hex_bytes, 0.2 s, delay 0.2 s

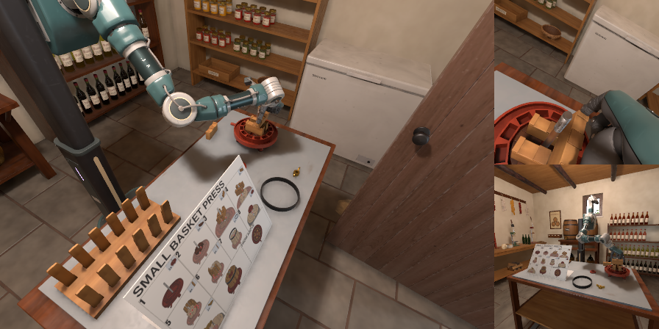R 124 590 863, -17 98 12, 48 -2 88, 55, tips 16 0 125, 15 95 126, 6 45 63, -10 43 56, -22 42 51. Base. Camera 1549, 6 72 69, 100 -8 0

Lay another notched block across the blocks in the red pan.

7F47FC80F800800800975800800800800800800800800800800800800800800800800800800
